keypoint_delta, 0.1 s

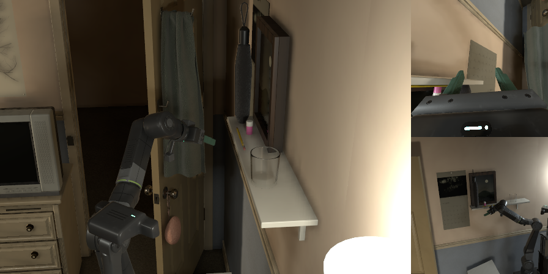R -12 730 1574, 56 53 63, -80 16 58, 68. Camera 2156, 0 41 91, 100 0 0

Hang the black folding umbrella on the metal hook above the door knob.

R502478506513470499530465508
